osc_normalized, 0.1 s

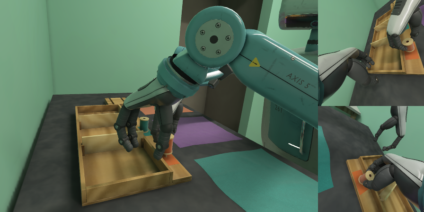R 637 141 868, 0 0 -100, 65 76 0, 23, tips 15 26 124, 24 64 126, 6 63 125. L 705 272 913, 0 0 -100, -79 62 0, 41, tips 15 -19 125, 24 -75 125, 6 -75 125. Base. Camera 735 597 1087, -15 -95 -28, -99 14 7

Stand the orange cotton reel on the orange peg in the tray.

[-0.001, 0.000, -0.031, 0.000, 0.000, 0.000, 0.83, 0.000, 0.000, 0.000, 0.000, 0.000, 0.000, 0.000, 0.000, 0.000, 0.000, 0.000, 0.000, 0.000, 0.000, 0.000, 0.14, 0.000, 0.000, 0.000, 0.000, 0.000, 0.000, 0.000, 0.000, 0.000, 0.000, 0.000, 0.000]
